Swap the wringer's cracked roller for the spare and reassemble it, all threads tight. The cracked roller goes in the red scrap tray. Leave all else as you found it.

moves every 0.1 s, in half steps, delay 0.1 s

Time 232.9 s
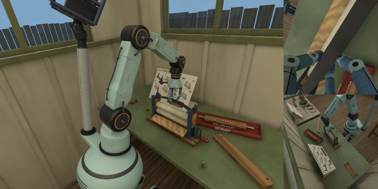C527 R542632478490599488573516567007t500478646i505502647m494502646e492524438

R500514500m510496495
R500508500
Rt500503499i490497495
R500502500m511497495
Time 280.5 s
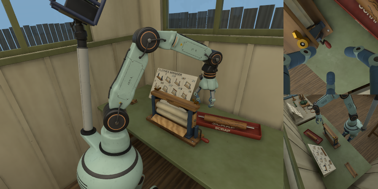C527 R582620445501600500592499461059t500463647i532518646m467519646e502526428

R458500500
R461500518t500498500
R474500533
R489502540t500496500
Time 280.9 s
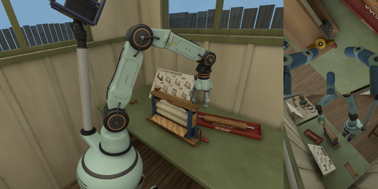C527 R574619447501600500592499461057t500466646i532518646m467519646e495523427

R508500539t500495501
R523500533
R536500519t500497501
R541500503
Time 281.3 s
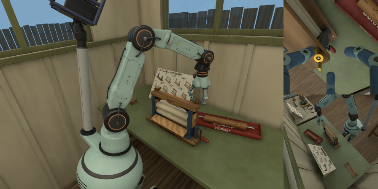C527 R578619454501600500592499461061t500459647i532518646m467519646e500525430

R538500485t500502500
R529502472
R512502462t500505499
R495502459t500506499
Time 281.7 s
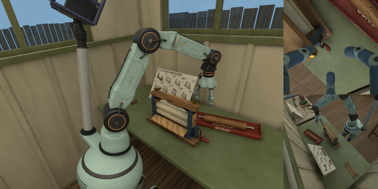C527 R584620450501600500592500461062t500458648i532518646m467519646e503527429

R478500466t500506499
R465500476t500504499
R459502495
R459502512
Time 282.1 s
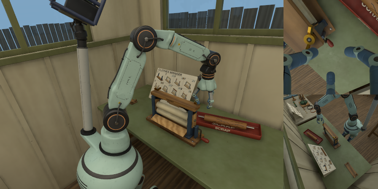C527 R579620444501600500592499461057t500466646i532518646m467519646e500525427

R471502528t500497500
R484500536t500496501
R502500540t500495501
R519500538t500495501
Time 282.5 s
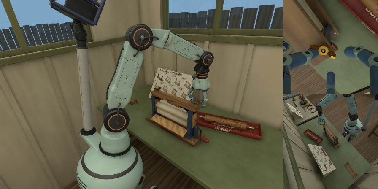C527 R574620450501600500592499461057t500466646i532518646m467519646e495523428

R533500526t500495501
R540500508t500498501
R539500489
R533500474t500503500
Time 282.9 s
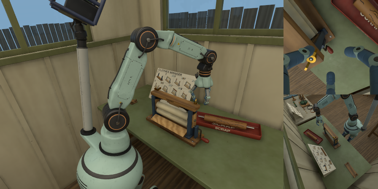C527 R581620453500600500592500461062t500458647i532518646m467519646e502527430

R519500464
R503502459t500506499
R483502463t500506499
R468502472t500505499
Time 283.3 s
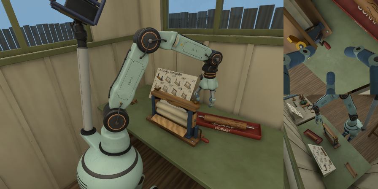C527 R583620446501600500592499461059t500463647i532518646m467519646e502526428

R459500490
R457500506
R467502523
R478502535t500496501
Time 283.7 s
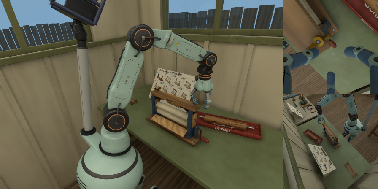C527 R575620445501600500592499461056t500467646i532518646m467519646e497524427

R497502541
R515500538t500495501
R531500530t500495501
R539500514
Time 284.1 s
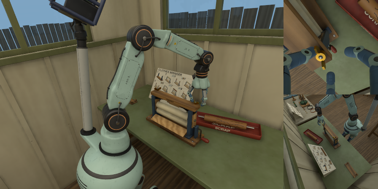C527 R576620453501600500592499461059t500462647i532518646m467519646e497524429

R541500495
R535500477t500502499
R522500465t500504499
R507500461t500506499
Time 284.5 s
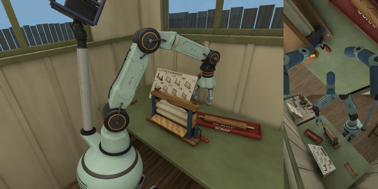C527 R583620451501600500592500461063t500457647i532518646m467519646e503527430

R487500460t500506499
R472502468t500505499
R461502483
R458502503
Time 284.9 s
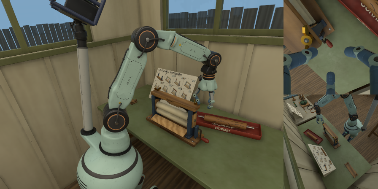C527 R580620444501600500592499461057t500465646i532518646m467519646e501526427

R465500520t500498501
R476500532t500496501
R492500540t500495501
R506500540t500495501
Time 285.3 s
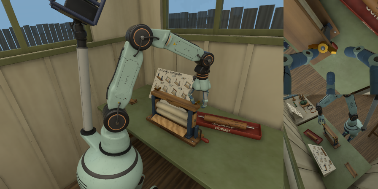C527 R574620449501600500592499461057t500466646i532518646m467519646e496523427

R509500526t500495501
Rt500497501
hold
hold
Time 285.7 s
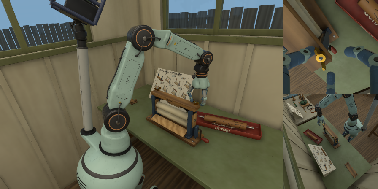C527 R575620453501600500592499461060t500460647i532518646m467519646e497524429

R516500506
R530500511t500501499
R533502506t500503499
R530500498
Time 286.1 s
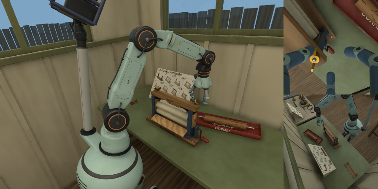C527 R579620454501600500592499461061t500459647i532518646m467519646e500526430

R525500490t500504499
R518500484t500505499
R513500484t500506499
R508500484t500507499
